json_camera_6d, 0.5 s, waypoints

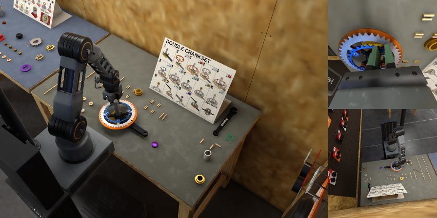R -254 -39 1577, 0 63 78, 45 -69 56, 14. Base. Camera 1273, 0 -63 -78
{"arm": {"position": [-0.254, -0.039, 1.577], "rotation": [-0.894, -0.349, 0.280, 0.448, -0.695, 0.563], "gripper": 0.014}, "base": [0.000, 0.000, 0.000]}

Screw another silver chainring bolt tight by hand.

{"arm": {"position": [-0.248, -0.044, 1.580], "rotation": [-0.501, -0.673, 0.544, 0.865, -0.390, 0.315], "gripper": 0.000}, "base": [0.000, 0.000, 0.000]}
